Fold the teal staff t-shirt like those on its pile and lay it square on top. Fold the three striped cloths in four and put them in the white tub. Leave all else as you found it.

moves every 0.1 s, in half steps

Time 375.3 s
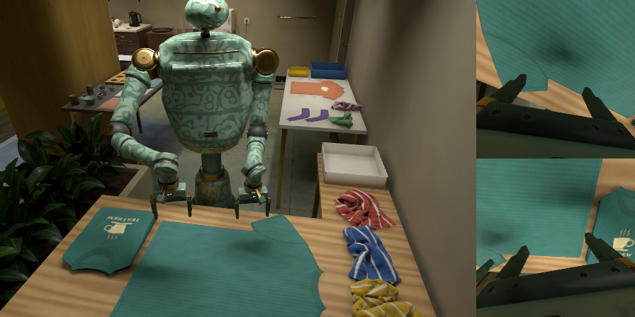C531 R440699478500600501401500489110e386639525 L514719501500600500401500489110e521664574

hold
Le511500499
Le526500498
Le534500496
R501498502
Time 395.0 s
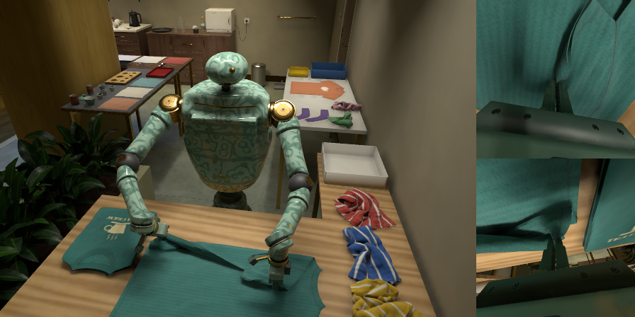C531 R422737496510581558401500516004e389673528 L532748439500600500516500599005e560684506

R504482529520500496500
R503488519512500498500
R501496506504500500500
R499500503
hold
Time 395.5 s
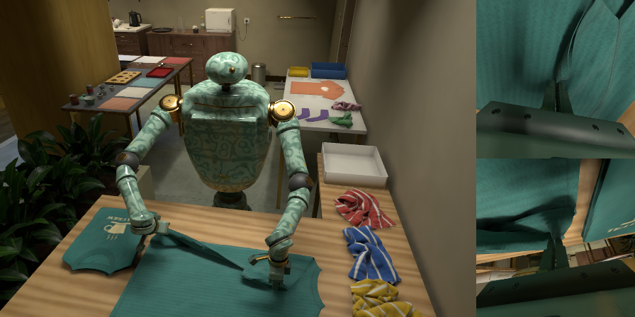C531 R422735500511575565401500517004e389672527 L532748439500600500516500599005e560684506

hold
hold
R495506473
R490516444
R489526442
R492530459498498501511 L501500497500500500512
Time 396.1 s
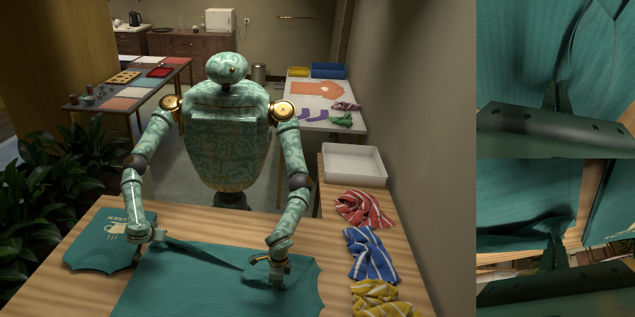C531 R421739491512574566401501517004e401672521 L532748439500600500516500599005e560684506

R490520481498498501500 L499498494
R487508493498500501516 L497498490500500500527
R486502496 L497498486
R487500493496498502514 L496496484500500500510
R487496484486498503500 L495488482
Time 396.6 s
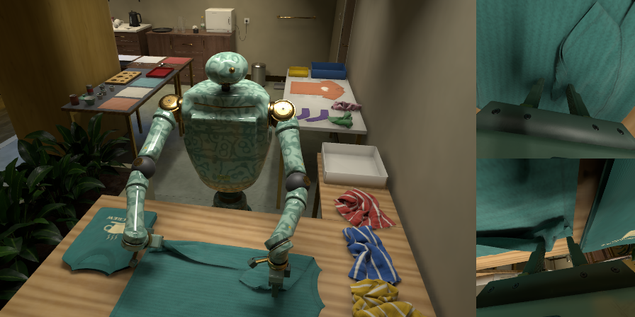C531 R417741488511575565401500516044e408672519 L531748436500600500516500599044e556682503

R485486476475500504500 L497478481
R490466476466502504500e414490530 L498464488
R498446479464500505500e416484534 L498452496
R503436480464500505500 L501448502
R506436481466500504500 L504448503
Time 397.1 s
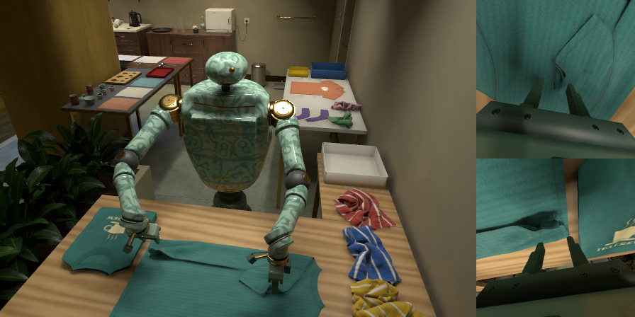C531 R415731481506591541401500516044e388668526 L531738433500600500516500599044e556678501

R509440486468500504500 L504438512494500501500
R512444489470500503500 L502426524488500502500
R516444492471500504500 L506424533485500501500
R517444493471500504500 L507422535485500501500
R514446492471500504500 L506424533486500503500
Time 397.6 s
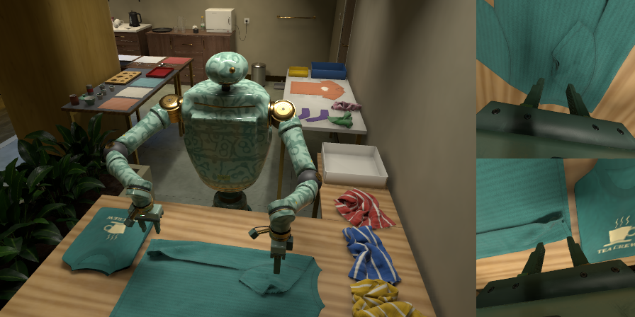C531 R419716478502599513401500516044e378662531 L532719439499599489516512598044e570680506

R511450492472500503500 L504430529488500504500
R509468495483500502500 L501454520492500502500
R504488498
R500498500500500500500
R500500500
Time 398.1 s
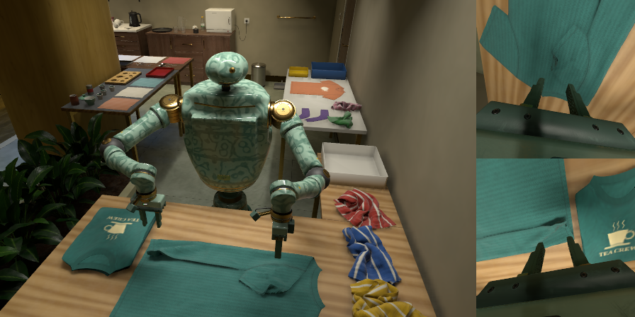C531 R420709477500600499401500516044e375660533 L533709443497598482516518597044e576679508

R502502504500500500504 L502500504501498502505
R507506510 L508504519503486501500
R512512518500500500505 L515512533504472503505
R514516522 L517516541504466503500
R516516521500500500505 L517516541504464503505
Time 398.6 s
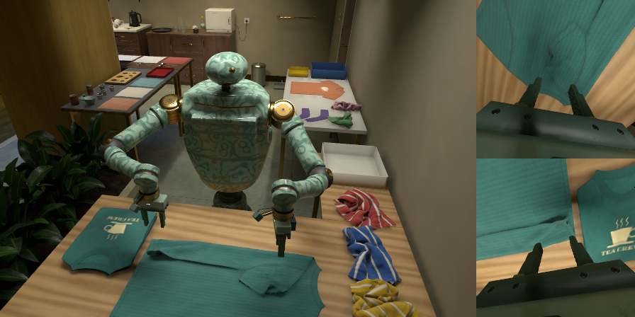C531 R422711480500600499401500516053e374661534 L535711449499599484499516599053e581679511

R516516521 L518516538504464503500
R515518519500500500505 L515520537504466503504
R512520518 L514520535504466503500
R512522518500500500504e502520508 L515520533504466503505
R511522517 L514522531504466503500
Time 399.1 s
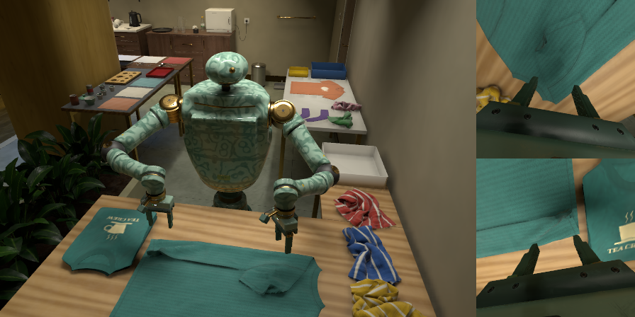C531 R426717485500600499401500516067e375665535 L540717458501599487466513593067e588680516

R511522517500500500505 L512524532504466503505e515510519
R511524517 L513524529504466503500e513510520
R510526515502500499505 L512524527504466503504e512508518
R509524513 L510524527504466503500
R509526513500500500504 L509528525504466503505
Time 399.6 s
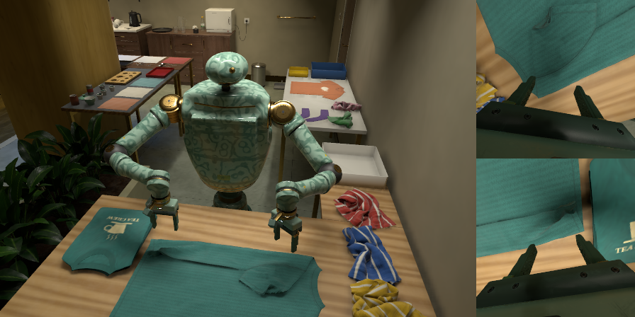C531 R429724489500600500401500516077e375669537 L543724466502600491438509578076e592682521

R510528510 L510528522504466503500
R510528510499500498505 L510528522504466503505
R508530511 L509530520504466503500
R506530511500500500504 L508530519504466503504
R507534510 L508532516504466503500
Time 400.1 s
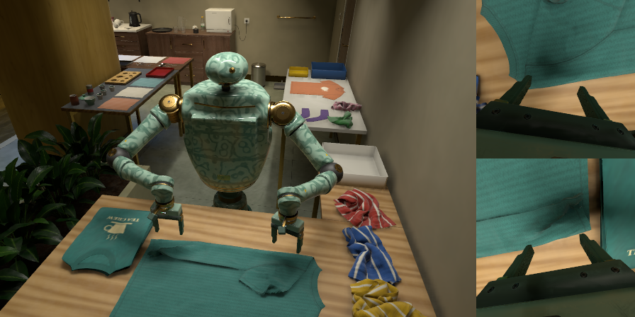C531 R431732492500600500401500516090e377674539 L545732472502600495416505554090e595684526

R506532508500500500505 L508534514504466503505
R504534507 L506534515504466503500
R506536506498500501505 L503536514504466503505e496518518
R506536506 L504536512502466504500
R505536504 L505536509502468504500
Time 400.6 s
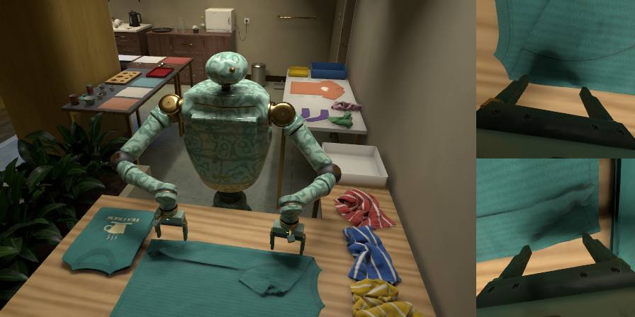C531 R433741493500600499401500516100e379679541 L547742475501600499403501524100e594688530

R502538504 L504538507503480501500
R502536504 L502536504
R501528502 L500528504
R501518502 L501518502
R501512502 L500512500
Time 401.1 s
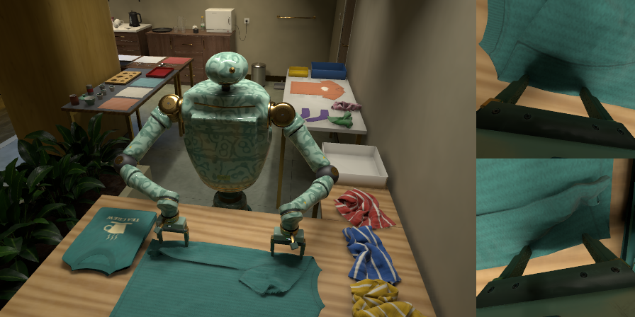C531 R433750494500600499401500516100e381683542 L547750476500600500401500516100e593691532

R500510500 L500510500
hold
hold
hold
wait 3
R502502512 L503506514
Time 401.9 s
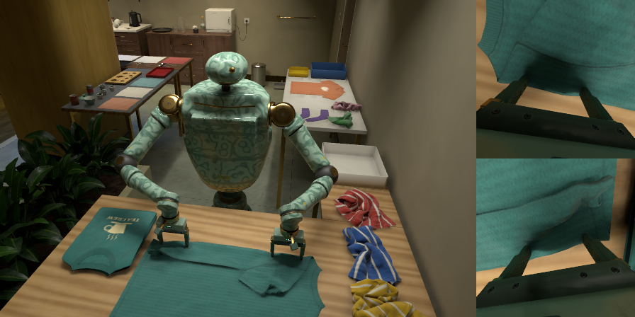C531 R433751494500600499401500517100e381683542 L547750476501600500401501516100e593691532

R502502526 L503506528
R504502532 L504506534
R504504534 L505506536
R504504534502500499500 L505506536
R505502531 L506504533
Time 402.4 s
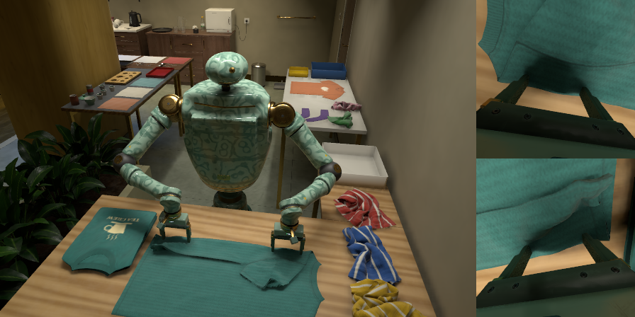C531 R435751502500600499401501516100e379684546 L548750484501600499401501516100e597690537

R504502520 L503504523
R501504511
hold
hold
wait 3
R502502521 L503506523
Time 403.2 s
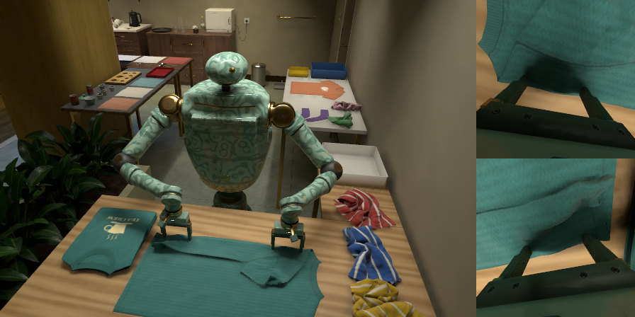C531 R435751504500600499401500516100e378684547 L549750486500600499401501516100e598689538

R506504540 L507506542
R509504550 L509504550
R509502550 L509506550e522494533
R507504551 L509506550
R507504551 L507504551
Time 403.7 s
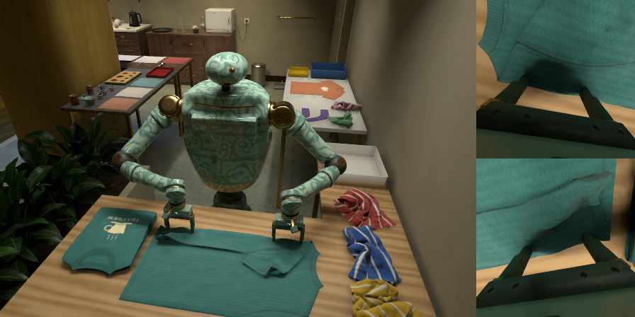C531 R437751516500600499401500516100e375685552 L551750498500600499401501516100e604687545

R509504550 L507506551
R509504550 L509506550
R509504550 L509504550
R509504550 L509506550
R507504551 L509506550
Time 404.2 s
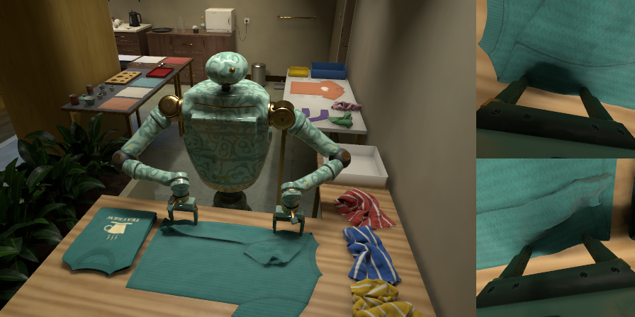C531 R439751528500600499401500516100e374686556 L553751510500600499401501516100e610682551

R507504546 L508504548
R504504529 L504504532
R502504512
hold
R500504504
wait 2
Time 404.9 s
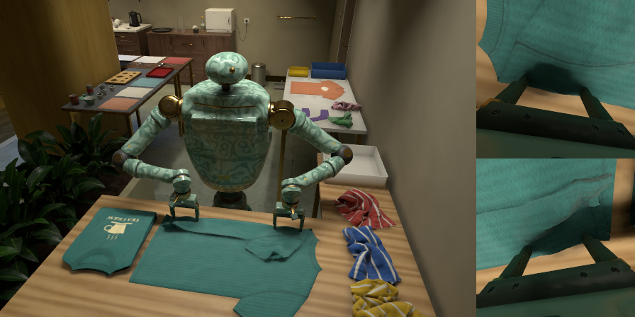C531 R440751533500600499401500516100e373687559 L553750515501600499401501516100e612679554

R499480503502486499494 L501482502497514499493
R498456501500472500490 L500458500496528497490
R497446495500468500500 L499446494496532497500
R495448491501468502497 L498446488496532497495
R494450489501468502500 L496450484495532496500
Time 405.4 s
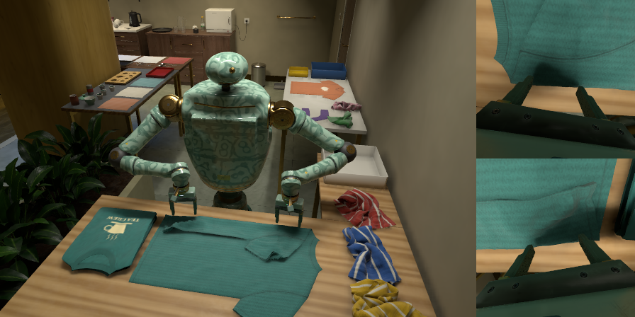C531 R439741532500600499400500494087e371682555 L553740514502600496407503537085e615674551

R492450486500468500496 L495452482495532496495
R492452484500468500500 L496452480495532496500
R490456481501468502495 L494454476496532497495
R488458477501468502500 L492458472496532497500
R489460474500468500496 L492462468495530496495
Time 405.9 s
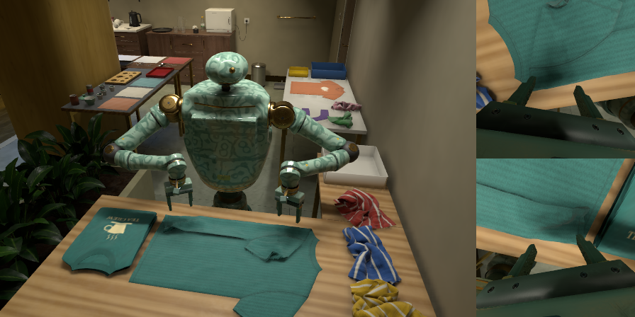C531 R437728527500600499406500465078e368674550 L552728508503600491423508563075e615671546

R487462471500468500500e494480492 L490464464495530496500
R483464468500468500496 L489464463495532496495
R482466466500470500500 L488466461495532496500e487510475
R483468464501470502495 L486468457495532498495e482514475
R481470460499468503500 L486470453495530498500
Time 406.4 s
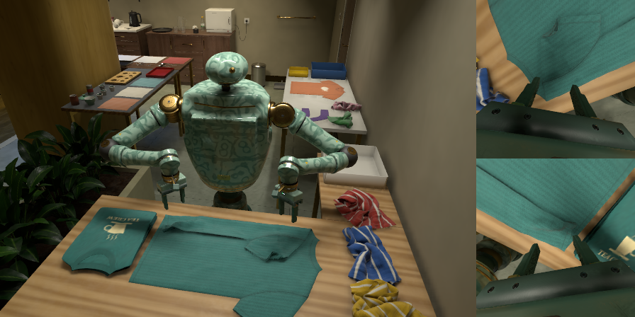C531 R432719518500600500421500439065e367668548 L549718497503599485445514582060e611673539

R479472457498468501496 L486472448495530496495
R475474454500468500500 L485474447495532496500
R475476452500468500496 L483476443494532497496
R475480450500468500500 L481478440494532497500
R473480446499468503495 L482480437495532496495
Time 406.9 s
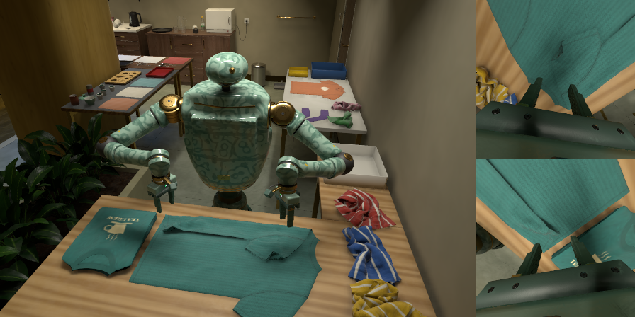C531 R426712505501600500443500418057e366664545 L544712482501598480472519594051e604675529

R472482443499470503500 L481482435495530496500e462518466
R471484441498470501496 L479484432494530497495e458522468
R469486437500468500500 L477486428494532497500e455520467
R468488436500468500496 L478488425494532497495e452516465
R468490431498468501500 L477490419495530498500e447514465
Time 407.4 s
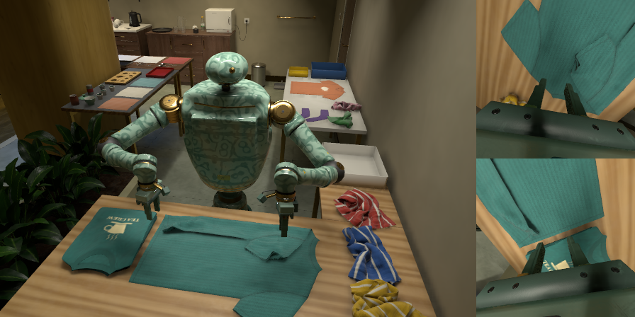C531 R418708489501600500470501405044e369663541 L539708463498597476502524597036e592680519

R464494428498470501500 L476492417495528498500e442512463
R462494425498480501500 L474494414495518498500e435506460
R464496428 L476496417e435500460
R479498457 L486498448
R492500486
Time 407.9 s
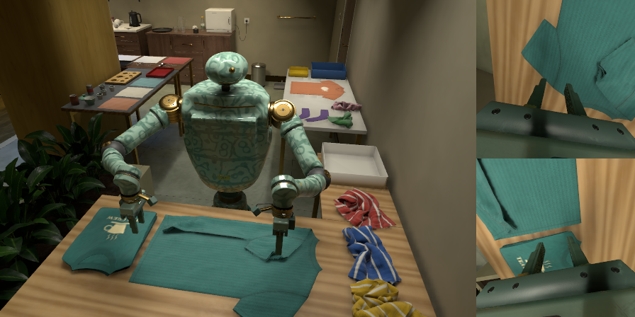C531 R409707471501600500484501401044e375663534 L533706443496597475516525595036e577680509

hold
hold
L500500500500500500500
R500500500
R500504500 L498504501e507498496
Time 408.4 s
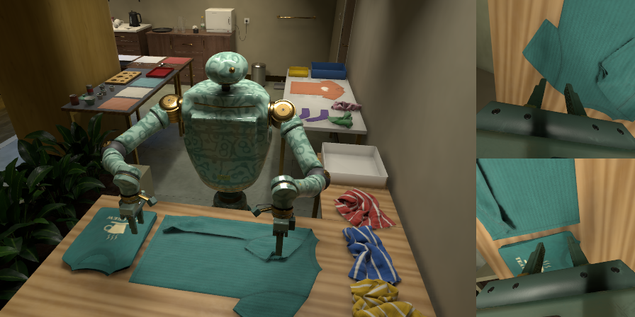C531 R409707471500600500484500401044e375664534 L533706442496597474515526595036e577680509

R501516502e494506497 L499516503e519496492
R500532500e487510493 L500534500e528502489
R499544498e487520493 L502546499e528512489
R500552500e487528493 L502552499e524520490
R500548500500500500500e489530492 L500548500e519522490
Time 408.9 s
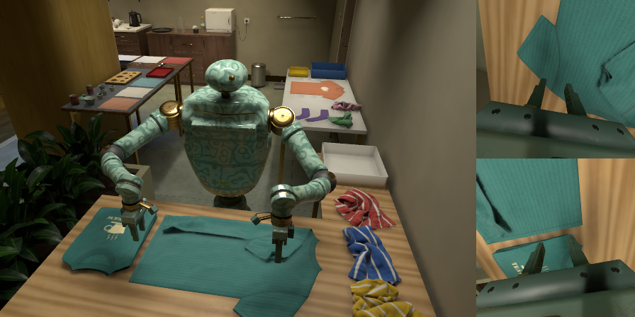C531 R409716471500600500484500401044e373668533 L533716442496597474515526595036e583683507

R501542502e489530492 L501540502e517524489
R501538502e489530492 L501536502e514524488
R501538502e489532492 L501540502e514524488
R500538500e489532492 L499540503e514524488
R500532500e487526493 L500532500e516520487
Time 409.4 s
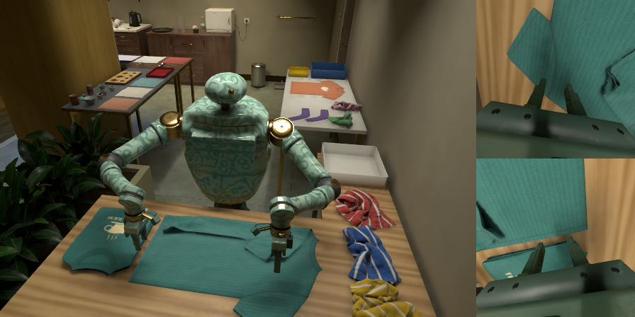C531 R409728471500600500484500401044e370677531 L533728442496597474515526595036e588689504

R499520503e487518493 L500518500e515512485
Re491504496 L501504502e510498490
R501498502
hold
hold
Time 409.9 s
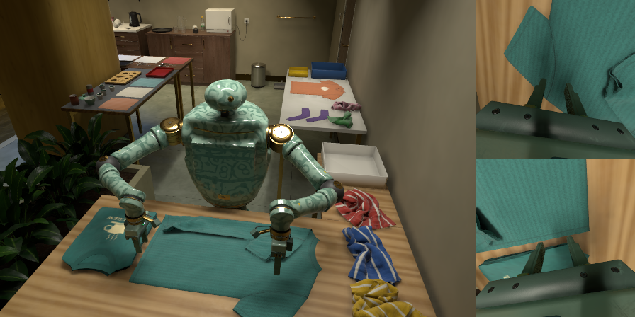C531 R409730471500600500484500401044e368678530 L533730443496596474515526595036e590690502

hold
R500500500 L501500502
R504498498 L505498504 B500500498
R509498495500498500500 L510500506500498500500 B500501495
R512500493500496500500 L514500506500496500500 B500501492
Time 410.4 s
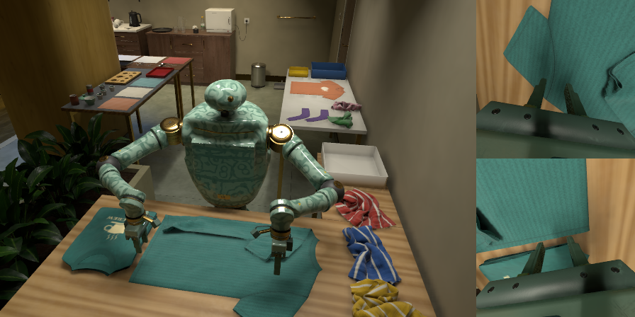C531 R409730471500600500484500401044e368678530 L533730443496597474515526595036e591690502

R517500489498494501500 L520500508500496500500 B500501489
R519500485498494501500 L526498511500494500500 B500502486
R521500484500494500500 L529498512500492500500 B501503483
R527498483500492500500 L533500514500492500500 B501503481
R530498480500492500500 L535500515500492500500 B500503480
